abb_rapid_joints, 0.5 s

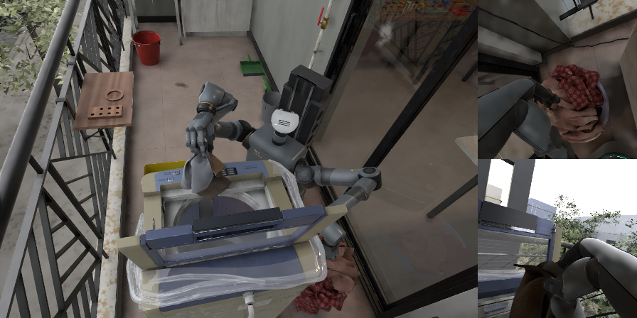R joints 115 38 -27 69 61 -81 53, 582 -4 1073, 42 58 -70, 83 5 55, 0, tips 28 39 123, 25 62 127, 6 48 116, -13 46 114. L joints 61 132 -54 125 119 -100 94, 325 450 574, -28 -51 -81, -2 -84 54, 90, tips 17 8 123, 28 -97 126, 6 -101 125, -17 -101 121. Torso joints 97. Base. Camera 999 416 1770, -52 -36 -77, -65 76 9
T_ROB_R: MoveAbsJ [114.8,37.8,-26.7,68.6,61.5,-81.3,52.8], vmax, fine, tool0;
T_ROB_R: g_MoveTo 0.0;
T_ROB_R: Set_thumb [27.8,38.6,123.2];
T_ROB_R: Set_index [24.8,61.6,126.9];
T_ROB_R: Set_middle [5.6,48.4,116.2];
T_ROB_R: Set_ring [-12.6,46.2,113.8];
T_ROB_L: MoveAbsJ [61.4,132.2,-53.8,125.4,119.1,-100.1,93.7], vmax, fine, tool0;
T_ROB_L: g_MoveTo 90.3;
T_ROB_L: Set_thumb [16.7,7.8,123.4];
T_ROB_L: Set_index [28.1,-96.8,126.3];
T_ROB_L: Set_middle [5.6,-101.2,124.8];
T_ROB_L: Set_ring [-17.4,-100.8,121.0];
Set_torso [97.4];
Set_base [0.0,0.0,0.0];

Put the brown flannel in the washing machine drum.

T_ROB_R: MoveAbsJ [111.8,30.9,-32.5,70.3,60.4,-78.1,56.5], vmax, fine, tool0;
T_ROB_R: Set_thumb [24.8,48.6,119.5];
T_ROB_R: Set_index [24.1,56.0,125.5];
T_ROB_R: Set_middle [5.6,43.7,113.2];
T_ROB_R: Set_ring [-13.0,46.2,113.9];
T_ROB_L: MoveAbsJ [61.4,132.2,-53.8,125.3,119.2,-100.2,93.6], vmax, fine, tool0;
T_ROB_L: g_MoveTo 90.4;
T_ROB_L: Set_thumb [16.8,7.9,123.7];
T_ROB_L: Set_index [28.7,-100.9,124.5];
T_ROB_L: Set_middle [5.6,-100.8,125.0];
T_ROB_L: Set_ring [-17.6,-100.6,120.9];
